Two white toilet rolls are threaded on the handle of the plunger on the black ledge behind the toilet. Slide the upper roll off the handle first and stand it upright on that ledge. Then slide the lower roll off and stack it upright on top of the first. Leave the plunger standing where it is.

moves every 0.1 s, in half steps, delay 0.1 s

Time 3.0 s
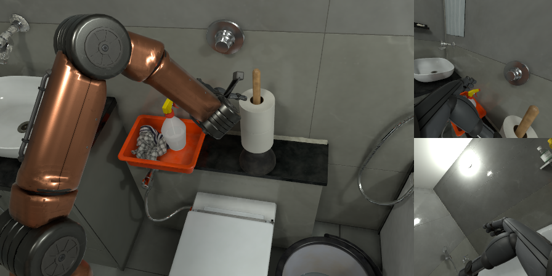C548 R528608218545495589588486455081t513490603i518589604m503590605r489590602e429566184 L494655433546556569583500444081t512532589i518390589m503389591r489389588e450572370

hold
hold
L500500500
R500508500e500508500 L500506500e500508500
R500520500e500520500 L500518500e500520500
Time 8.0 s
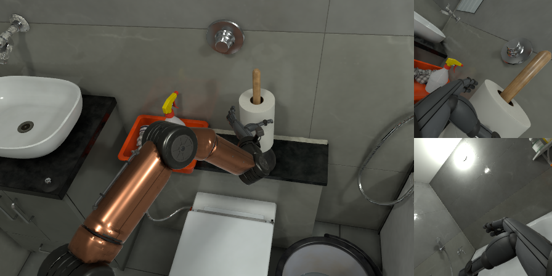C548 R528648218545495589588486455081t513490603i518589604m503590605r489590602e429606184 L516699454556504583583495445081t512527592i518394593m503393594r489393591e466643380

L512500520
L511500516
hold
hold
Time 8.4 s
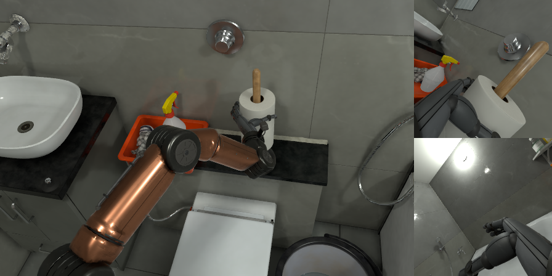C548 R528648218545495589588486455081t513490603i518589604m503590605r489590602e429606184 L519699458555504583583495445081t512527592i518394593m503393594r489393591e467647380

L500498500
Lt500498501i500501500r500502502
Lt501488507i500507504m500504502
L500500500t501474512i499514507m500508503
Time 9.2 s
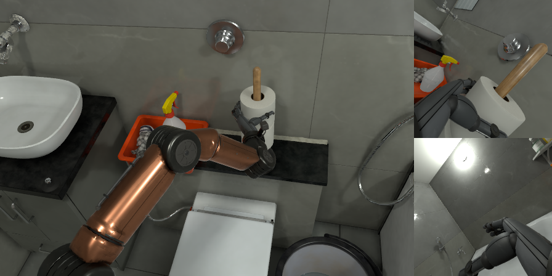C548 R528648218545495589588486455081t513490603i518589604m503590605r489590602e429606184 L519699458556504583583495445081t513512601i517401597m503399596r489399595e467647380

Lt500497501i500507503m500504502r500503502
Lt501493502i500508503m500504503r500504503
Lt501490503i500508503
Lt501488503i500509503m500504502r500503502
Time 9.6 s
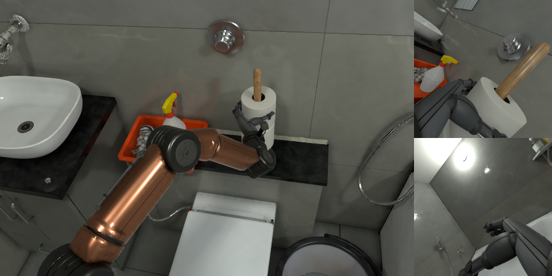C548 R528648218545495589588486455081t513490603i518589604m503590605r489590602e429606184 L519699458555504583583495445081t512513601i518404599m503403599r490402598e467647380

Lt501487504i499509504m500505502r500504502
Lt501485503i499510504m500505502r500505502
Lt501484503i499511504m500506502r500505502
Lt501482503i500512504m500507502r500505502
Lt501480503i500513504m500507502r500505502
Lt501479504m500507503r500506502
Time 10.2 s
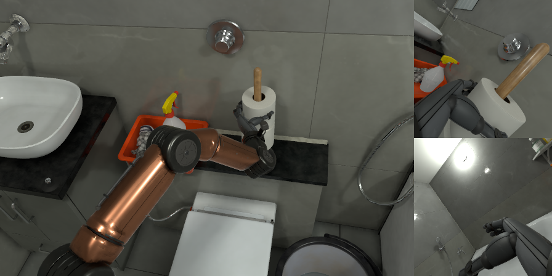C548 R528648218545495589588486455081t513490603i518589604m503590605r489590602e429606184 L519699458556504583583495445081t513511602i518407601m503406601r489406600e467647380

Lt501478503i499513503m500507502r500506502
Lt501476503i499514504m500508502r500506502
Lt501475503i499515504m500508502r500506502
Lt500474502m500509502r500506502
Lt500472502i500516504m500510502r500507502
Lt501471502i500517504m500510502
Lt501469501i500518504m500511502r500507502
Lt501468501i499518504m500511502r500507502
Lt501466500i499519503m500511502r500508502
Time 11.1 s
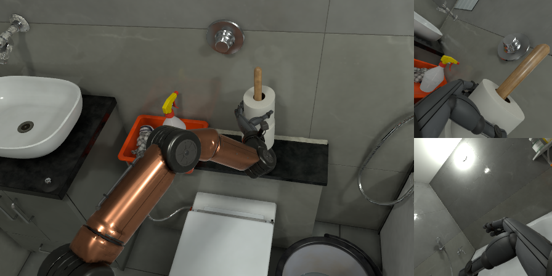C548 R528648218545495589588486455081t513490603i518589604m503590605r489590602e429606184 L519699458555504583583495445081t513507603i518411603m503410604r489410602e467647380

Lt501459501i499525505m500518503
L500500500500500497500t501458500i499526505m500518502r501511503
L498492493
L493482487502500497500t501455499i499526504
L491472483505500496500
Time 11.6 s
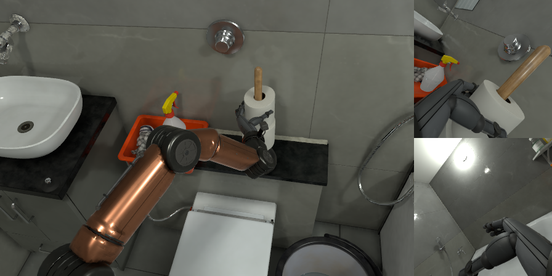C548 R528648218545495589588486455081t513490603i518589604m503590605r489590602e429606184 L519699457556503583583494445081t513508604i517413605m503412605r489412603e467646380

L491468483505500496500e490476500
L494458488e484470501
L495450494e486462495
L497432498
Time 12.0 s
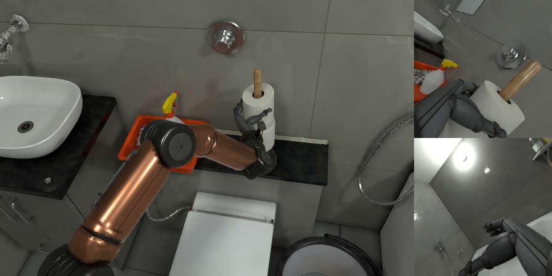C548 R528648218545495589588486455081t513490603i518589604m503590605r489590602e429606184 L517692454556500583583494444081t512508604i517414605m503414606r489413603e464640379

L498414499
L498404499
L498402499t501454499i500523503m501515500
L498400499
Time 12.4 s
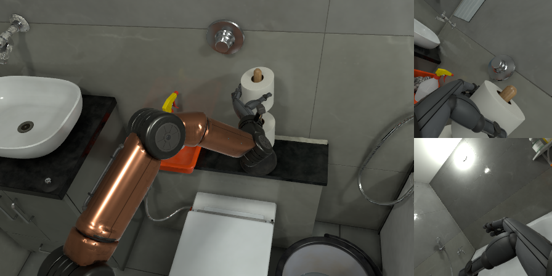C548 R528648218545495589588486455081t513490603i518589604m503590605r489590602e429606184 L517675453556500583583494444081t512508604i517414605m503414606r489413603e461628376

L499400502
L497404500
L498408499501500498500
L498422499i499522503r500509502
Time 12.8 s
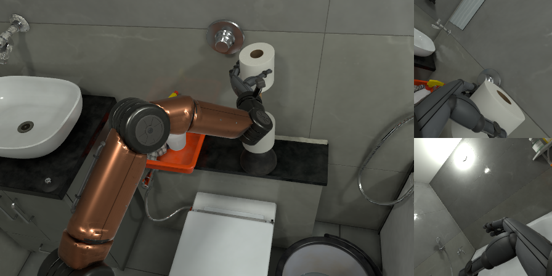C548 R528648218545495589588486455081t513490603i518589604m503590605r489590602e429606184 L516654454556500583583494445081t512508604i517414605m503414606r489413603e455616371

L498442499
L500468500
hold
hold
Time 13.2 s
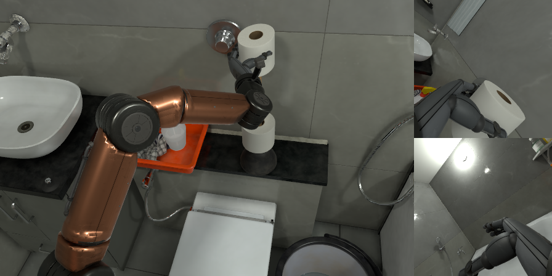C548 R528648218545495589588486455081t513490603i518589604m503590605r489590602e429606184 L516641453556499583583494444081t513508604i517414605m503414606r489414604e453611367

hold
L478500503502494501500t500454499i500521503
L455500506502488501500
L431498507500482500500e477486500
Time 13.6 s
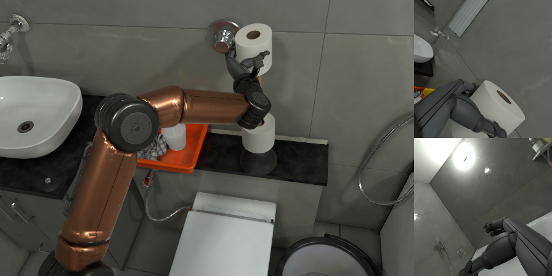C548 R528648218545495589588486455081t513490603i518589604m503590605r489590602e429606184 L513641454553499585585495447081t512508604i517414605m503414606r489413604e452611367

L414502509499478502500
L406518513500474503500
L413538514502474501500
L431564514500480500500
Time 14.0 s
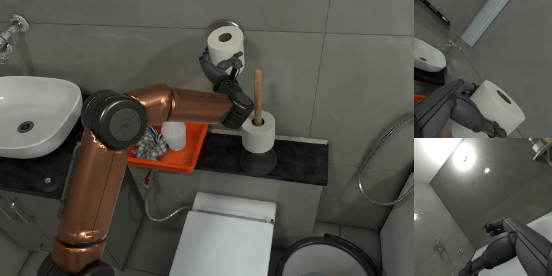C548 R528648218545495589588486455081t513490603i518589604m503590605r489590602e429606184 L494644456538499593593496462081t512508604i517414605m503413606r489413604e448608367

L452586513499488502500
L474598510499494502500
L491604508
L499606507e524566541
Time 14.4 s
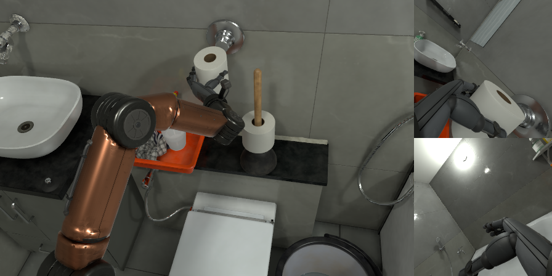C548 R528648218545495589588486455081t513490603i518589604m503590605r489590602e429606184 L485663459530500595595497470081t512508604i517414605m503413606r489413604e449614372

L502604507e522572540
L502606507
L501606508t499455499i500521503m501516501
L502604507
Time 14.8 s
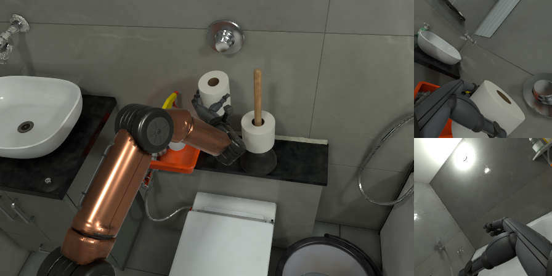C548 R528648218545495589588486455081t513490603i518589604m503590605r489590602e429606184 L486686460530500595595497470081t512508604i517414605m503413606r489413604e455629380

L501604506
L501604506
L502604507
L502604507
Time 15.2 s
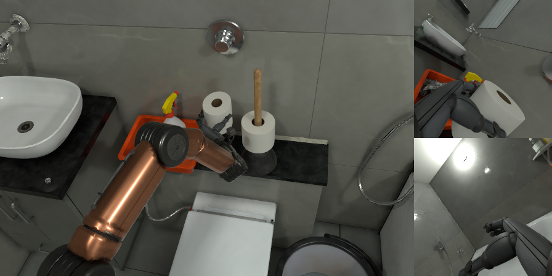C548 R528648218545495589588486455081t513490603i518589604m503590605r489590602e429606184 L486709462530500595595497470081t511507604i517414605m503413606r489413604e460648385

L502604504
L500604503
L499604502
L500594500
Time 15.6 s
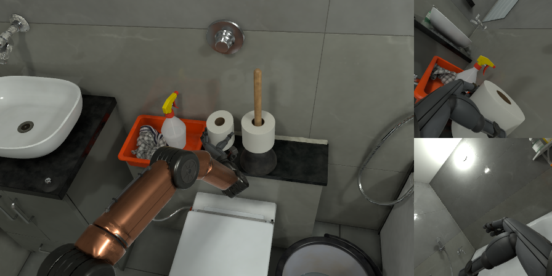C548 R528648218545495589588486455081t513490603i518589604m503590605r489590602e429606184 L486733463530500595595497470081t511507604i517414605m503413606r489413604e463670385

L501582498
L500562500
L498542499
L500528500
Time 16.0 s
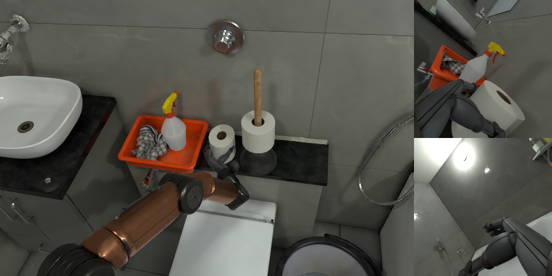C548 R528648218545495589588486455081t513490603i518589604m503590605r489590602e429606184 L486749463530500595595497470081t511507604i517414605m503413606r489413604e463691379

L500520500
L500512500
hold
hold
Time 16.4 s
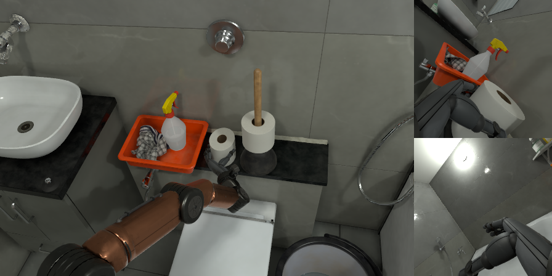C548 R528648218545495589588486455081t513490603i518589604m503590605r489590602e429606184 L486753463530500595595497470081t512507604i517414605m503413606r489413604e463698377

hold
Lt500478503i500510503m500508501r501505501
Lt499500500i500501500m500500501r499500500
Lt500502499i500498499m500498499r500498499
Lt499502499i500497499m500496498r500496498
Lt500507497i500490495m500490494r501493496
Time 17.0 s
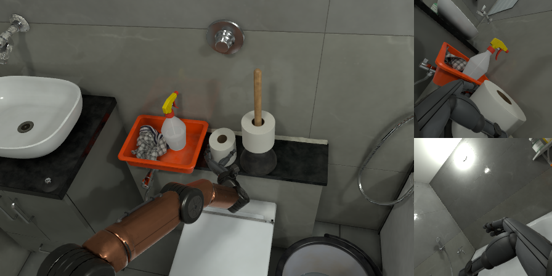C548 R528648218545495589588486455081t513490603i518589604m503590605r489590602e429606184 L486753463530500595595497470081t512511603i517412605m503411606r489412603e463698377

Lt501512493i500487492m500487492r501490494
Lt500510494i500491494m500493496r500491495
Lt502504497i500496497r500495497
Lt500499500i500501500
